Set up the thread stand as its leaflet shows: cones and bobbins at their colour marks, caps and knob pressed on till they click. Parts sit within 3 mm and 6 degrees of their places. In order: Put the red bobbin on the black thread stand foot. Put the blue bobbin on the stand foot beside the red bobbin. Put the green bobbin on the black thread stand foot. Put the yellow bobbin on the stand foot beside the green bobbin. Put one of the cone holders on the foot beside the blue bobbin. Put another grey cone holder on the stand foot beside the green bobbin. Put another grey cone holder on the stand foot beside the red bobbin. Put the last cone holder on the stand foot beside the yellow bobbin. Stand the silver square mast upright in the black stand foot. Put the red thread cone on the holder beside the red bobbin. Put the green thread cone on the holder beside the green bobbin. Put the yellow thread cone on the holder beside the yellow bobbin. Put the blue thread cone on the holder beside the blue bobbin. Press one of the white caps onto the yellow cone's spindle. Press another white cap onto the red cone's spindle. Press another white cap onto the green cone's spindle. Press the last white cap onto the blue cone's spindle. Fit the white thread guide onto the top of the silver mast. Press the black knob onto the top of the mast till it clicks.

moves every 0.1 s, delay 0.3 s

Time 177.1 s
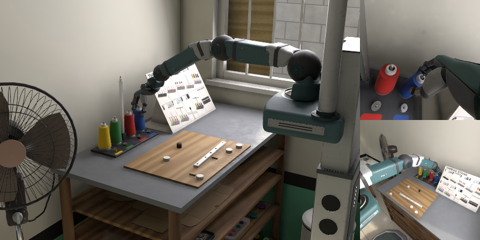C520 R454684789487599491439500579037t516521625i524573625m506573625e542596722

Rt499493500i500506500m500506500
Rt499495500i500504500
Rt499498500
hold
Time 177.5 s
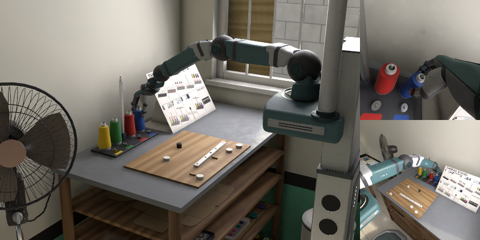C520 R454685789487599490439500579045t516517625i524577625m506577625e542596722

hold
R500489500
R501478498t500506500i500495500m500495500
R505467489501498500500
R509463477501496499500t500506500i500495500m500495500
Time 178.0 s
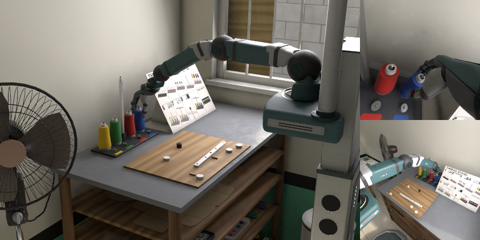C520 R454685789487599490439500579051t515514625i524580625m506580625e542596722

R514473464502495499500t500505500i500495500m500495500
R519489454502493499500t501509498i499496499m500496499
R521504450502492498500t500502500i500498500m500498500
R520512450502492498500t501510498i500495499m500495499
